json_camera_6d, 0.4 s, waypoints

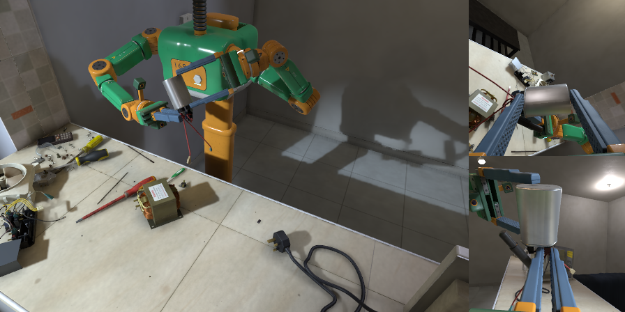R -131 -96 740, 73 17 -66, -65 47 -60, 9. L -110 -161 715, -91 39 -10, -37 -91 -21, 70. Camera 681, 5 -78 -63
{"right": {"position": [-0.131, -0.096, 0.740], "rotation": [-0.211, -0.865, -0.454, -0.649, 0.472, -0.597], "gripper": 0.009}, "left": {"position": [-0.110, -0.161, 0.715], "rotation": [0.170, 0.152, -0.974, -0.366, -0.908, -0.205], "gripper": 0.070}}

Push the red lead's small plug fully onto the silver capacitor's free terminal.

{"right": {"position": [-0.131, -0.094, 0.740], "rotation": [-0.210, -0.866, -0.455, -0.650, 0.471, -0.597], "gripper": 0.000}, "left": {"position": [-0.109, -0.161, 0.715], "rotation": [0.171, 0.151, -0.974, -0.368, -0.907, -0.205], "gripper": 0.060}}
